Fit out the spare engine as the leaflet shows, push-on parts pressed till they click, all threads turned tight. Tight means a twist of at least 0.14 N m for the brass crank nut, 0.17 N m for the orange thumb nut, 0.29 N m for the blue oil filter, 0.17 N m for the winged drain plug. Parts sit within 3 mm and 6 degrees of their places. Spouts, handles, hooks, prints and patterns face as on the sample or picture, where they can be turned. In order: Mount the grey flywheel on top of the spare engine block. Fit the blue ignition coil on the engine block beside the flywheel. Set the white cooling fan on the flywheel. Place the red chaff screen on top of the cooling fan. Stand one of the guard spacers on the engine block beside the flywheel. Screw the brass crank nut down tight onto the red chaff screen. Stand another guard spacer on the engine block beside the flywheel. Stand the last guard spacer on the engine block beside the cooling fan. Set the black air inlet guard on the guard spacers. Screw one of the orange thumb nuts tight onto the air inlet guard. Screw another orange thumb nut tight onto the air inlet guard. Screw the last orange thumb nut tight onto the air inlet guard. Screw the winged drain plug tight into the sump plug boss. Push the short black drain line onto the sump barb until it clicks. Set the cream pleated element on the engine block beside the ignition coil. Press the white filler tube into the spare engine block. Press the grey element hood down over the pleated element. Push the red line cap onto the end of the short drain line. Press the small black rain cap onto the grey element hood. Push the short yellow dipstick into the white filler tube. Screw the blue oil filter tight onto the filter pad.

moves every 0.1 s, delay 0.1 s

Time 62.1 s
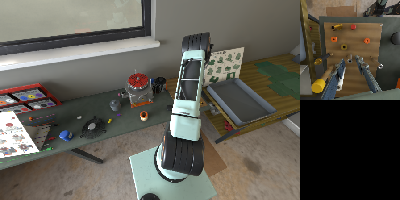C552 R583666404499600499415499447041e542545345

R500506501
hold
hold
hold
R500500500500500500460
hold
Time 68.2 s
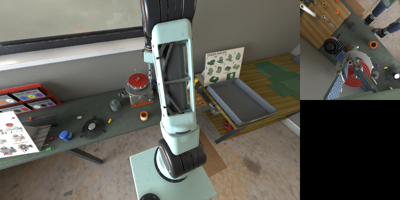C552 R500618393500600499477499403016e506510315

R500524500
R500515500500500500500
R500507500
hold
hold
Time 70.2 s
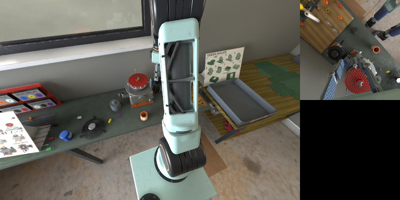C552 R514618394500600500477500403050e511509315

R548527501500501500500
R548527501e514511516
R547526502
R546526502
R547526501
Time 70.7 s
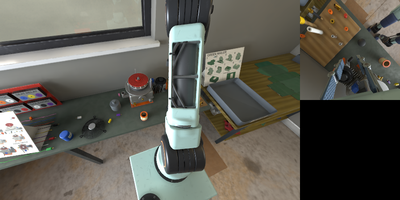C552 R540633394499600499476499403050e520514323

R547526501
R547526502
R546526502
R548526502
R547526501501501500500
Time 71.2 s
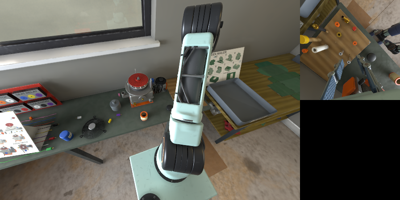C552 R565647395499600499476499403050e533524332

R547527501
R546526501
R542525501e523526511
R531525501500501499500e517524510
R519524501e513520508
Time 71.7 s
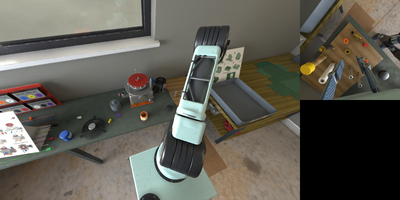C552 R589662396499600499475499403050e548537338

R508519501e507513505
R503513500e502507502
Re500503501
R500501500
hold
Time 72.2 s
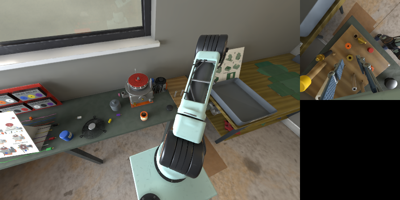C552 R593669396499600499474499403050e553544341

hold
R499505500
R499510500
R500516500501500500500
R500519501
R500516500
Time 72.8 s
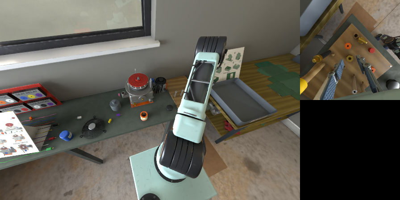C552 R593674396500600500474500403050e554548342

R500510500
R500504500
R500502500
hold
hold
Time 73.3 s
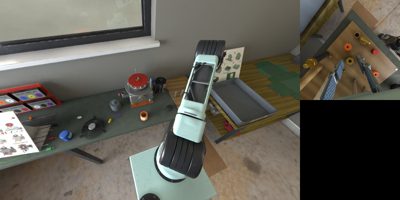C552 R593678396500600500474500403050e554550343

R500500500500500500460
R500500500500500500460
R500500500500500500460
R500500500500500500461
hold
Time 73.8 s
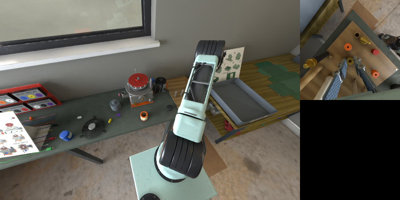C552 R593678396500600500474500403026e554550343

hold
hold
hold
R500494500
R500486499
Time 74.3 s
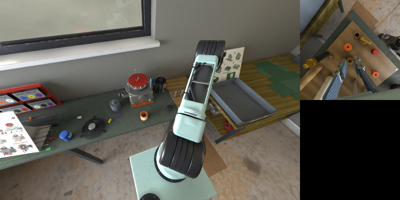C552 R593678396500600500474500403025e554550343

R500473499500498500500
R499461500500496500500
R493453500499493500500
R486451501499490500500e485470487
R475455501499488500500e480470487
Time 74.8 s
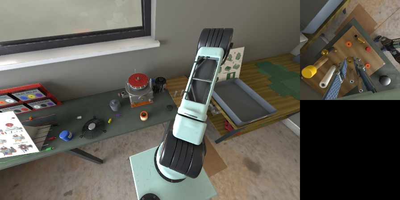C552 R591659396500600500482500402025e552539338

R464462500499487501500e478472487
R456470500499487501500
R452476501499487500500
R450478502500486500500
R451479501500486500500
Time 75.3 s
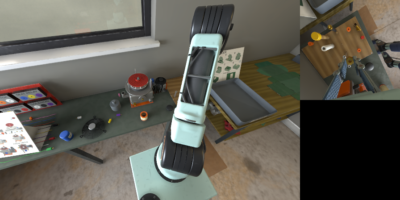C552 R569641396500600500507500400025e539524331

R450478501499487501500
R450478501499487501500
R451478501499486500500
R450478501500486500500
R451478501500487500500
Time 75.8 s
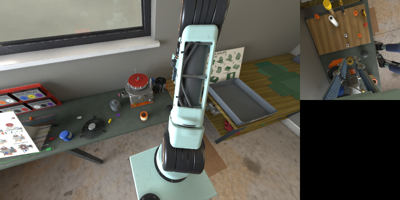C552 R542629397501600499533499405025e528515324

R450478501500487501500
R451478501499487501500
R450478501499486500500
R450478501500486500500e482497494
R450478501500486501500
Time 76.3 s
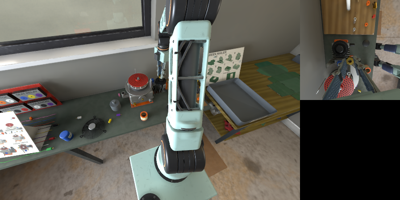C552 R515617397501600499556499417025e519511318

R450478501500487501500
R451478501500487500500
R450478501499486500500
R452481501499486500500
R459496501500487500500
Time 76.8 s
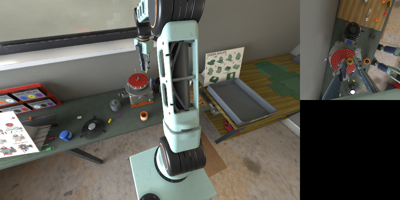C552 R488605398501600499575499434025e511511317

R470513500500488501500
R485525501500492501500
R495529501500496501500
R500522500
R501514499
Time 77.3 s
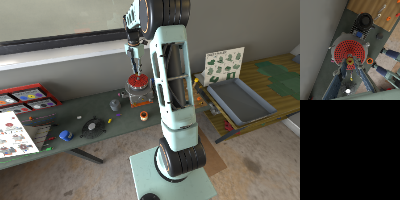C552 R477614398501600498584499446025e506515321

R500505500
R500502500
hold
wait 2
R500502500
R501504500501500500500
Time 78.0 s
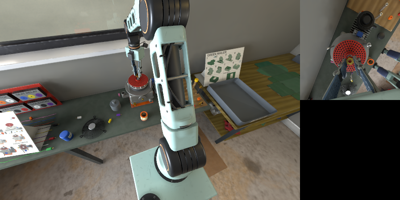C552 R477617398500600499584499446025e506515322

R501506500
R500505501
R500506500
R500506500
R500506500
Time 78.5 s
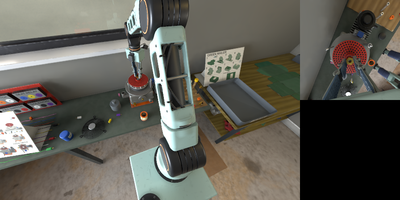C552 R477619398500600500584500446025e506516322

R500506500
R500505500
R500500500
hold
hold
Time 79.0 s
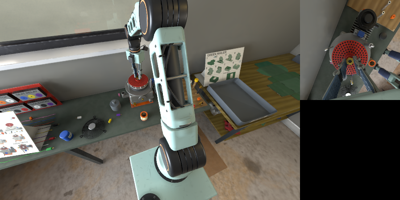C552 R477621398500600500584500446025e506516323

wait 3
R501500500500503500500
R501500500500521500500
R501501499500541500500
R500501499500550500500
R500501499500552500500
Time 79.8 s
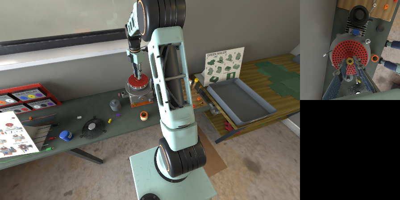C552 R477621398500600500563500423025e504516323

R500501499501553500500
R500501499501553500500
R500501499501551500500
R500501499501552500500
R500501500501552500500e485501493
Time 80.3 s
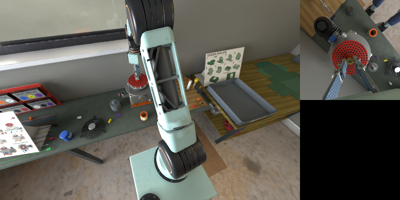C552 R477622398500600499471499404025e498516321

R500501500501552500500
R500500500501551499500
R499500500501552499500
R499500500501552499500
R499500500501552499500
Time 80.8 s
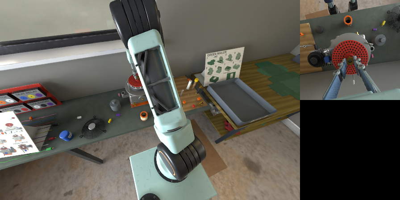C552 R477622398500600500404499471025e491518319

R499500500501552499500
R499500500501551499500
R499500500501552499500e482506495
R499500500501552499500
R499500500501553499500
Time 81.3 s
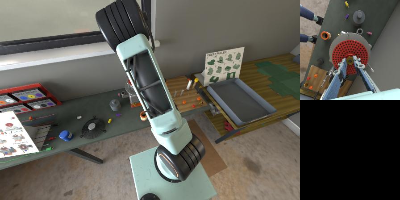C552 R477622398500600500422500563025e484520317

R499500500500551499500
R499500500500552499500
R499500500500551499500
R499500500500551499500e483511497
R499500500500552499500
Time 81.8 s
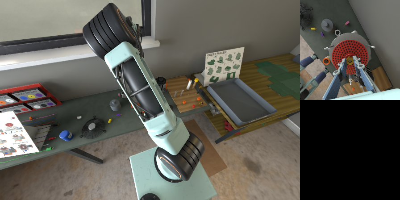C552 R477622398500600500510500600025e477524315

R499500500500552499500
R499500500500548499500
R499500500500531500500
hold
hold
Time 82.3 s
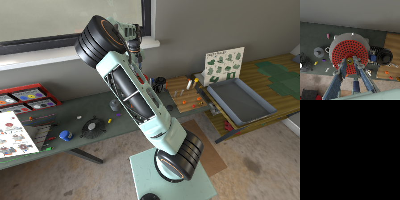C552 R478622398500600500582500558025e470528315

hold
R499500500500501500514
R499500500500498500500
R500499499500480499500
R501499500500460499500
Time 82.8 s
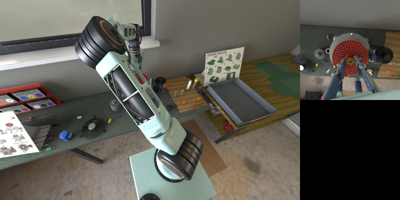C552 R477622398500600500582500558038e470528314

R501499500500451500500e511491501
R501499500499449500500
R501500500499449500500
R500500500500449500500
R500500500500449500500
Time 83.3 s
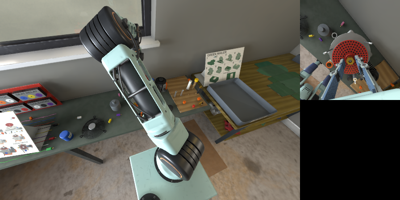C552 R477621398501600500509500600039e476524315

R500500500500449500500
R501500501500449500500
R500500500500450500500
R500500500500450499500e510496502
R500500500500450499500
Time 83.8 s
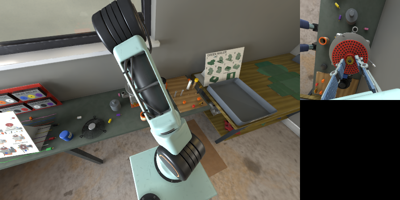C552 R477622398500600501423500564039e484519316

R500500500499449500500
R501500500499450500500
R500500500500450500500
R499500500500449500500
R500500500499448500500
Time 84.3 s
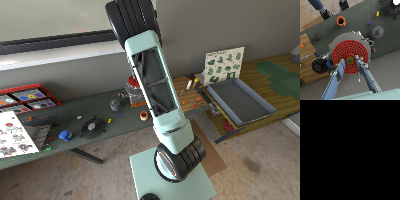C552 R477621398500600501403500476039e491517318

R501500500499449500500e509498504
R500500500500450500500
R499500500500449500500
R500500500500449499500
R501500500500453500461
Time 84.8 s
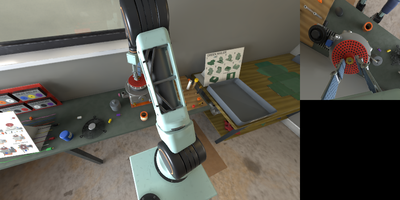C552 R477622398500600500464500407039e497516320

R500500499500471500500
hold
R499500500500502500500
R499500500500508500500
R499500500500526500500
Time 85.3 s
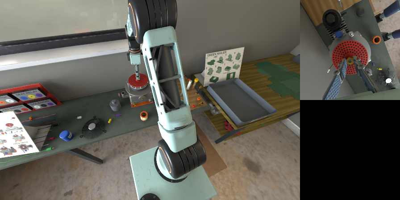C552 R477622398500600500507500400025e500516321

R499500500500545500500
R499500500500554500500
R499500500501555501500
R499500500501554500500
R499500500500555500500e484504495
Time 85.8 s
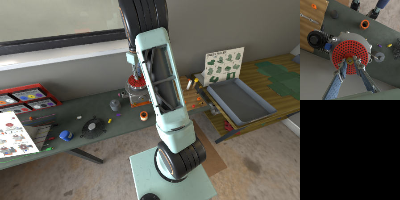C552 R477622398500600500435500424025e495516319

R499500500501556501500
R499500500501555500500
R499500500501554500500
R499500500501555500500
R499500500501556500500
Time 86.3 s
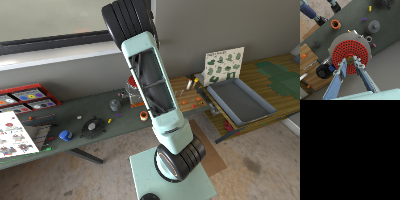C552 R477622398501600500404501527025e486519317

R499500500501555500500e483506495
R499500500501555500500
R499500500501555500500
R499499500501555500500
R499499500501554499500
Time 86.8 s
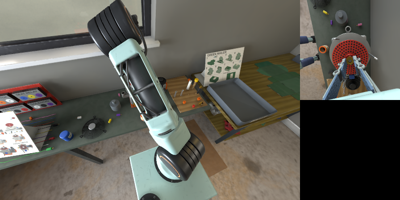C552 R477622398500600499465501594025e479522316

R499499500501554499500
R499499500501556499500e483510495
R499499499501555499500
R499499499501551499500
R499499499501532499500
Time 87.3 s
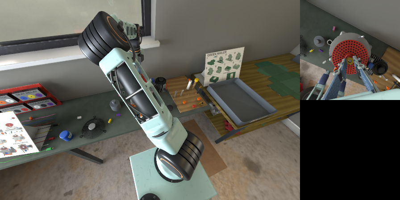C552 R477622398500600499562501578025e472527315

R499499499501511499500
hold
hold
R500500500500500500500
hold
hold
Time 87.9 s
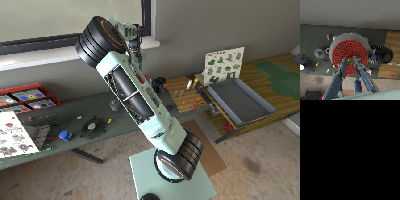C552 R478622398500600499582501557025e470529315

hold
R500500500500500500500
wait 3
R499500500500501499514
R499499499501498499500
R499499499501480499500
R500500500500460500500
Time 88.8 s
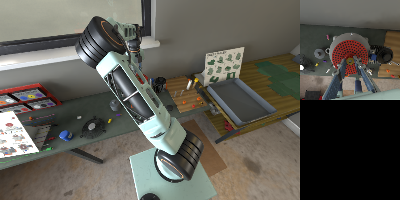C552 R477622398501600500579500561039e471528314

R501500501499451500500
R501500501500449500500
R500500500500449500500
R501500499500450500500
R501500500500450500500e511493501
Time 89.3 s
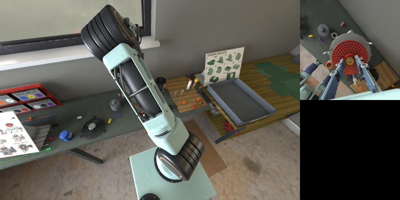C552 R477622398501600500509500600039e477523316

R500500500500449500500
R499500500500449499500
R500500500500449499500
R501500500499450500500
R501500500499449500500
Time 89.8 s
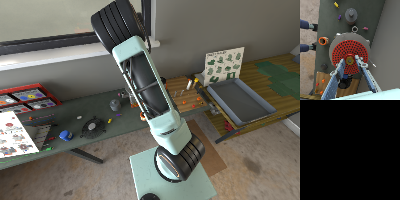C552 R477622398501600501418500557039e485519317

R500499501500449500500
R500500500500449500500
R500500500500450500500
R500500500499450500500
R500500500499449500500e509499503
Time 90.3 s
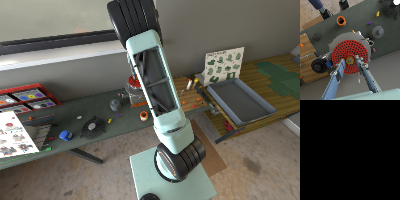C552 R477622398500600501403500475039e492517318

R500500500500449500500
R500500500500449500500
R501500500500449499500
R501500500500449499500
R500500500500454500461
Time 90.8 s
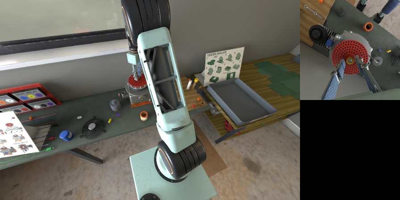C552 R477622398500600500465500406039e497516320

R500500500500471500500
hold
R499500500500502500500
R499500500500508500500
R499500500500526500500
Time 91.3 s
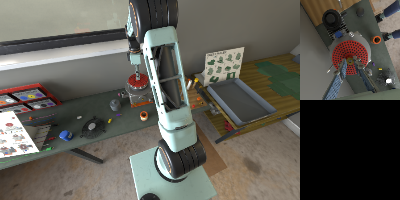C552 R477622398500600500507500400025e501516321

R499500500500545501500
R499500500500553501500
R499500500500554500500
R499500501501555500500
R499500501501555501500e484502495
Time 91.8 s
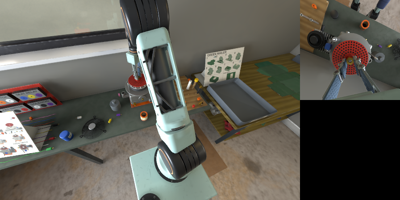C552 R477622398500600500435500424025e495517320

R499500501501554501500
R499500501501555500500
R499500501501555500500
R500500501501554500500
R500500501502556500500
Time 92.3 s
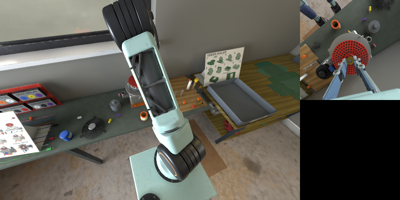C552 R477622398500600499404501527025e486519318

R500500501502555500500
R500500501501555500500
R500500500501555499500e482508495
R500500500501555499500
R500500500501555499500
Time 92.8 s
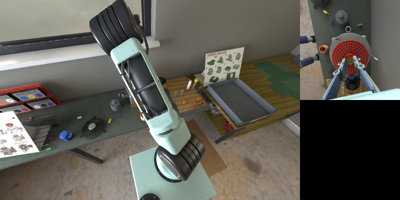C552 R477622398500600499464501593025e480522316

R500500500501554499500
R500500500501555499500
R500500500501555499500
R499500499501551499500e483511496
R499499499501532499500
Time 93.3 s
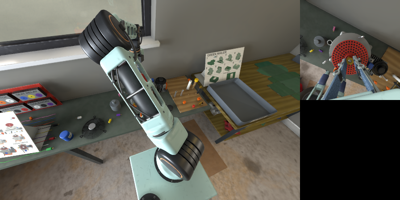C552 R477622398500600499562501578025e473527315

R499499499501511499500
hold
hold
R499499499500500499514
R499499499500498499500
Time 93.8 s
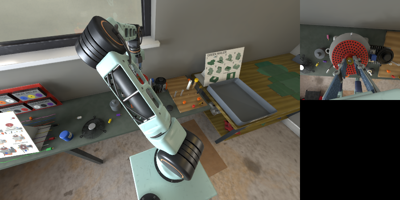C552 R477622398500600499582501557025e470529315

R499499499501480499500
R500500500501460499500
R502501500500451499500
R501501500499448499500
R500500500499449500500
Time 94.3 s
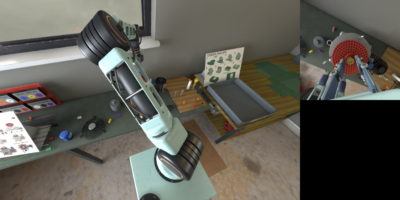C552 R477622398501600500546500589039e473526315

R500499501500450500500
R501500500500450500500e511493501
R500500500500449500500
R500500500500449500500
R500500500499449500500
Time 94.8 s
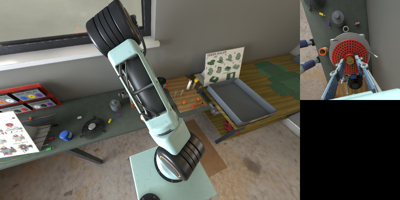C552 R477622398501600501454500589039e480521316

R500500500499449500500
R500500501500449500500
R500499500500449500500
R501500499500449500500
R500500500500449500500
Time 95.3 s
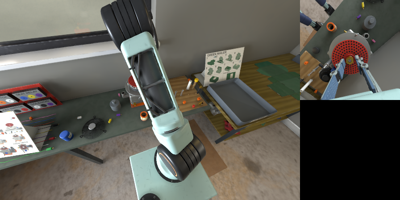C552 R477622398500600501401500513039e488518318

R500500500500450499500e509499503
R500500500499451499500
R500500500499449500500
R501500500500450500500
R501500500500450500500
